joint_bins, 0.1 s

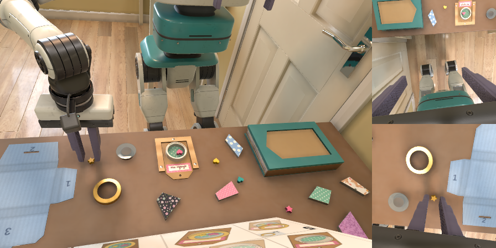R joints 76 58 -75 87 -97 93 35, 499 -373 28, -1 0 -100, -13 -99 0, 24. L joints 134 17 -90 97 -47 97 -97, 319 20 310, 0 0 -100, 0 -100 0, 128. Torso joints 286. Camera 869 -306 509, -64 28 -71, 26 96 13

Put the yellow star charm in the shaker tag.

127 128 128 127 127 127 128 48 128 128 128 128 128 128 128 255 128
